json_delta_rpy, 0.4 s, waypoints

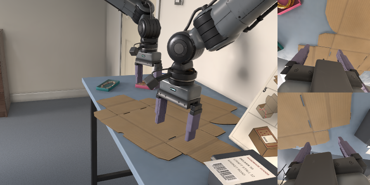R 135 -197 81, 1 5 -100, -7 -100 -5, 94. L 356 109 81, 0 -5 -100, -7 -100 5, 94. Base. Camera -364 -551 382, 67 66 -33, 71 -70 5

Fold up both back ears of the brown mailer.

{"right": {"position": {"x": 0.2, "y": 1.1, "z": -36.6}, "rotation": {"roll": 0.1, "pitch": 0.0, "yaw": 0.0}, "grip": 0.64}, "left": {"position": {"x": -1.6, "y": -0.3, "z": -36.9}, "rotation": {"roll": 0.0, "pitch": 0.0, "yaw": 0.5}, "grip": 0.64}, "base": {"forward": -0.1, "left": 0.3, "turn_left": 0.0}}
